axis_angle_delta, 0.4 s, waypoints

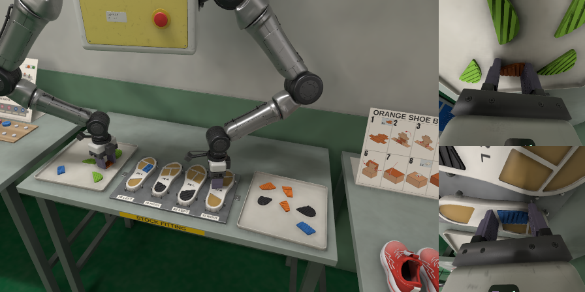R -30 -221 42, 0 0 -100, 99 15 0, 58. L 76 215 20, 0 0 -100, 87 -50 0, 39. Base. Camera -895 -210 767, 83 -2 -55, 1 -100 5

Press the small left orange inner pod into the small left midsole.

right position: 0.1 0.0 0.1; rotation: 0.97 0.21 0.09 0.1; gripper: 6.5
left position: 0.0 0.1 0.0; rotation: 0.98 0.11 -0.16 0.1; gripper: 2.9
base: 0.0 0.0 0.0
